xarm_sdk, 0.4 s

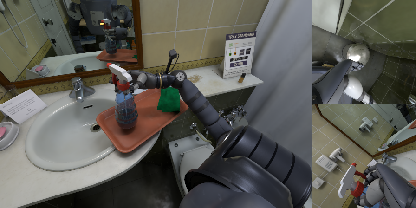R 461 -224 1024, -8 100 2, 100 8 3, 44, tips 15 4 125, 21 78 125, 4 49 125, -12 64 121, -27 67 109. L 260 243 483, 69 -70 -20, -22 -46 86, 96, tips 15 12 123, 21 -106 124, 4 -106 125, -13 -107 122, -28 -104 102. Base. Head -44 43. Camera 110 -58 1285, 53 -51 -68, -69 -72 0
right.set_servo_cartesian([461.2, -224.1, 1023.9, 56.6, -87.8, -142.0])
right.set_gripper_position(390)
right.move_thumb(14.7, 4.4, 124.8)
right.move_index(20.6, 77.8, 124.9)
right.move_middle(4.1, 49.3, 124.5)
right.move_ring(-12.5, 63.6, 121.1)
right.move_little(-27.3, 67.4, 109.1)
left.set_servo_cartesian([259.9, 243.1, 482.9, 102.9, -27.7, 38.5])
left.set_gripper_position(850)
left.move_thumb(15.1, 12.0, 123.1)
left.move_index(21.1, -105.7, 124.2)
left.move_middle(4.0, -106.2, 125.3)
left.move_ring(-12.5, -106.9, 121.5)
left.move_little(-28.1, -104.4, 102.2)
base.move(0.0, 0.0, 0.0)
head.move(-43.9, 42.9)

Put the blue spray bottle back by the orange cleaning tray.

right.set_servo_cartesian([461.2, -223.9, 1001.2, 49.8, -87.8, -135.2])
right.set_gripper_position(257)
right.move_thumb(16.6, 15.5, 124.9)
right.move_index(20.8, 72.9, 124.3)
right.move_middle(4.5, 43.8, 121.6)
right.move_ring(-12.5, 64.0, 121.2)
right.move_little(-27.3, 67.5, 109.1)
left.set_servo_cartesian([259.8, 243.1, 482.9, 102.9, -27.7, 38.5])
head.move(-43.7, 42.8)
